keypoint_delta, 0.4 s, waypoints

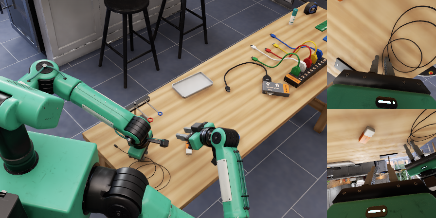R 118 1010 848, -59 57 57, -70 1 -72, 33. L -28 1102 813, 9 97 23, -39 25 -89, 17. Base. Camera 1119, 3 72 69, 100 -4 0

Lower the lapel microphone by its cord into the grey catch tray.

R500500500 L525501525476498446482516446 B500500500
